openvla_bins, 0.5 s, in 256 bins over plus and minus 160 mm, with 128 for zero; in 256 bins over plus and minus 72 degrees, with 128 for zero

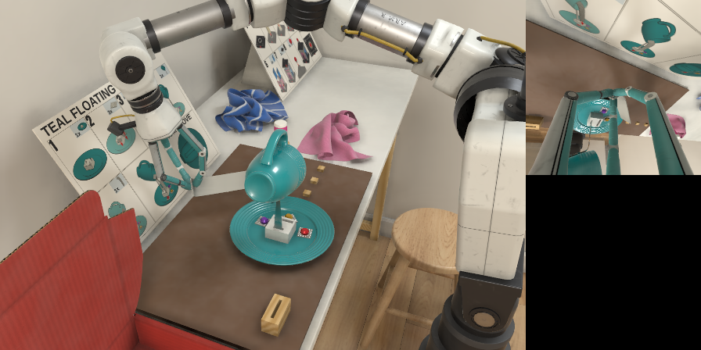R -148 16 1001, 27 70 66, 45 -70 56, 0, tips 0 -6 199, 4 2 199, -7 4 200. Base. Camera 689, 0 -82 -57

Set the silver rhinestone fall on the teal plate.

163 121 173 179 144 149 10 128 128 128 128 128 128 128 128 128 128 128 128
